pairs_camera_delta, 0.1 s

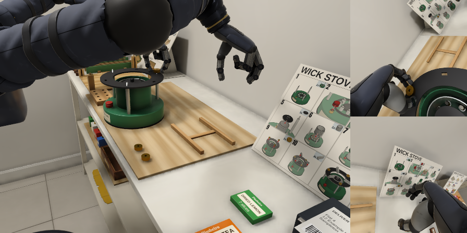R 158 -104 721, -2 90 44, 99 7 -11, 56, tips 15 11 124, 24 82 125, 6 82 126, -10 40 66, -21 39 60. L -70 -181 1048, -1 90 43, -100 0 -2, 29, tips 15 -25 124, 24 -69 125, 7 -69 125, -10 -40 65, -22 -40 58. Base. Camera 479, 2 -90 -43

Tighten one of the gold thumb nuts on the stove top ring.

R: position x=+0 y=+0 z=+0 thumb thumb_x=+0 thumb_y=+0 thumb_z=+0 index index_x=+0 index_y=+0 index_z=+0 middle middle_x=+0 middle_y=+0 middle_z=+0 little little_x=+0 little_y=+0 little_z=+0 | L: position x=+0 y=+0 z=+0 rotation rx=+0.4 ry=-20.3 rz=-9.8 thumb thumb_x=+0 thumb_y=+0 thumb_z=+0 index index_x=+0 index_y=+1 index_z=+0 middle middle_x=+0 middle_y=+0 middle_z=+0 ring ring_x=+0 ring_y=+0 ring_z=+1 little little_x=+0 little_y=+0 little_z=+0 | base forward=+0 left=+0 turn_left=+0.0
